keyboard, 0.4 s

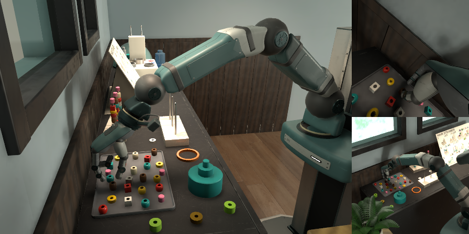R -163 409 591, 3 99 -10, -97 0 -25, 11, tips 15 28 124, 15 66 125, 6 44 74. Base. Camera 454, 0 39 92, 100 0 0

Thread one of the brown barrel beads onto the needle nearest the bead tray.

> d2 f18
